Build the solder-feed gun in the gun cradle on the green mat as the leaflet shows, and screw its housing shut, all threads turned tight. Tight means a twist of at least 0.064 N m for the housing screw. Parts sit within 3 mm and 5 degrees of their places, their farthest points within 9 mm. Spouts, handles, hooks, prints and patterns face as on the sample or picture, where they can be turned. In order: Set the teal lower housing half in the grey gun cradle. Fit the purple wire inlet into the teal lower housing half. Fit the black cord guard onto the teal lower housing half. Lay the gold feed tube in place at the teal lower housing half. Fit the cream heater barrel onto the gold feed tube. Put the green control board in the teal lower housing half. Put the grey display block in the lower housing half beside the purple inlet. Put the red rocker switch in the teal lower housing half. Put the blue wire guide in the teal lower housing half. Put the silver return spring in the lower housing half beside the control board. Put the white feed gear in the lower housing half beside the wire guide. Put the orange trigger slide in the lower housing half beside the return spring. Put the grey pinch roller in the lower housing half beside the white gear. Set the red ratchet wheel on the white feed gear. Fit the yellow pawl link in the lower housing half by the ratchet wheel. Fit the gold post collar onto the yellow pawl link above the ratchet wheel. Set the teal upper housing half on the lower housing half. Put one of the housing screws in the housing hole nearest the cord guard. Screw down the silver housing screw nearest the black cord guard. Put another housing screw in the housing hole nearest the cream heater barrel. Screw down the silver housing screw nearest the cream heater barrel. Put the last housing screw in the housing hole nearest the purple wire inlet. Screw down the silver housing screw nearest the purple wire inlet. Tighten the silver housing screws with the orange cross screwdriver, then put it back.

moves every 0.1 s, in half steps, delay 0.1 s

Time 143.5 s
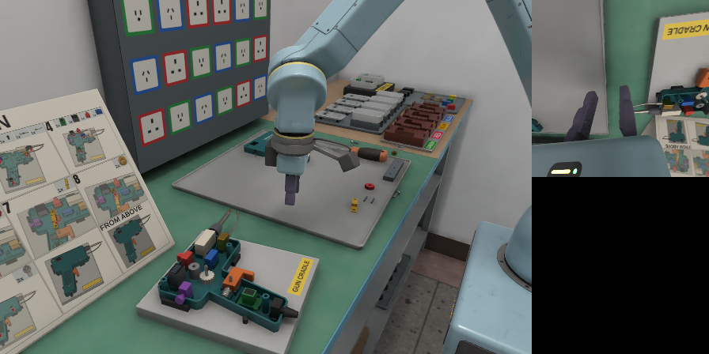C527 R512582389499600500475500403033e572474395

R588500581501512498500
R588500581500512500500
R592500582500512500500
R590502582500512500500
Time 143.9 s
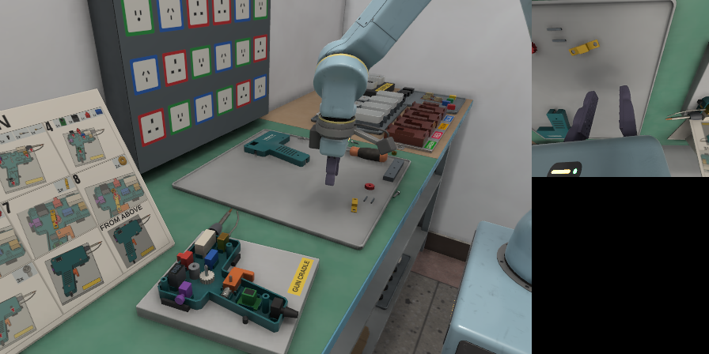C527 R531583407499600500466500406033e585469398

R588510581501512498500e551494526
R577532570501510498500
R560556555500508500500
R536558534
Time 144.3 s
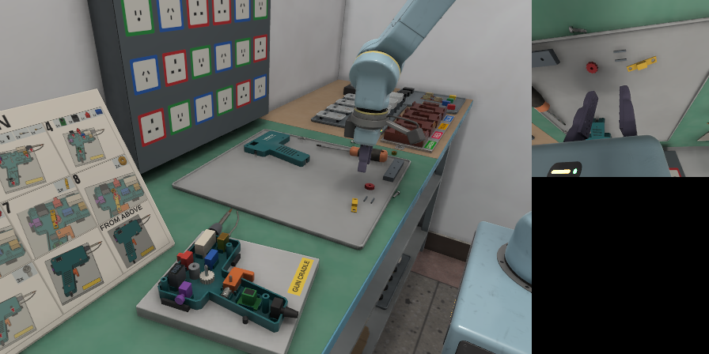C527 R549587424500600500459500409033e592470406

R520546518
R507524504
hold
hold
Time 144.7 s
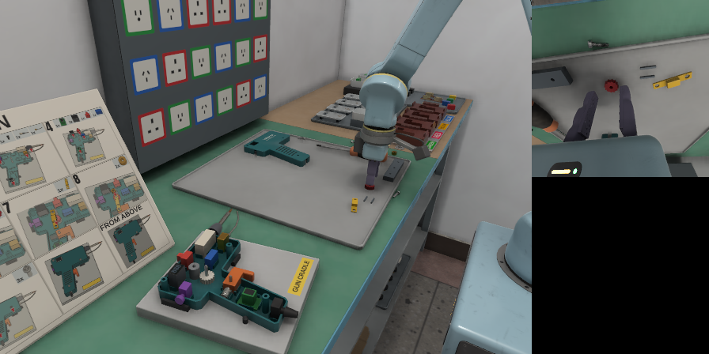C527 R553596427500600500458500409033e589473411

hold
R498508501
R497516503
R498520506
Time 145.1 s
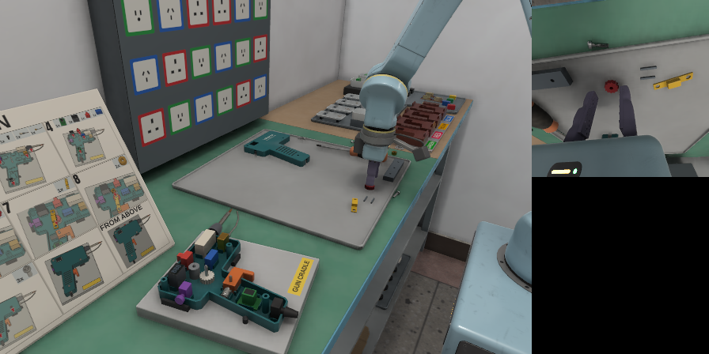C527 R552597428500600500458500409033e588474412

R501518504
R501512502
hold
hold
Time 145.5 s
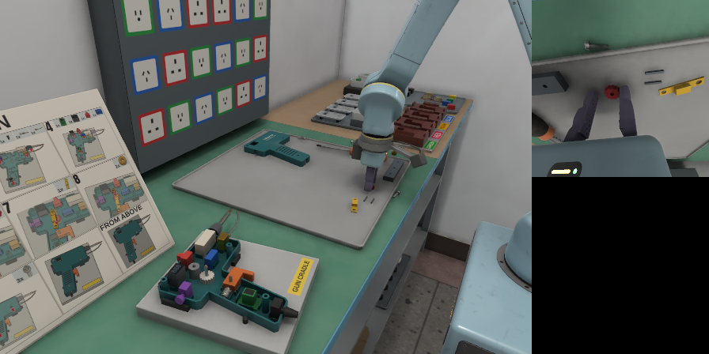C527 R553600428500600500458500409033e586476413

R500500500501500498483
hold
hold
hold
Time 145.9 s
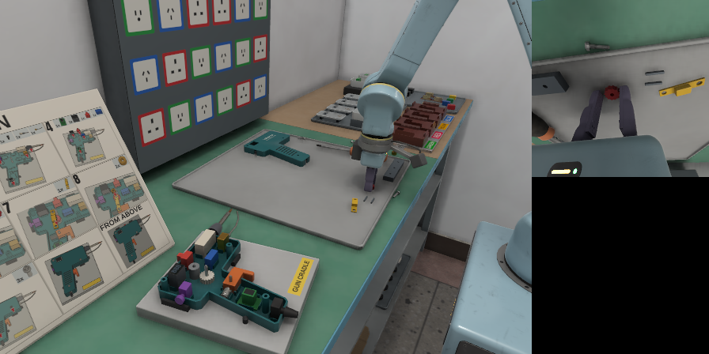C527 R553600428501600501458501409020e585476413

hold
R500500500500500500494
hold
hold
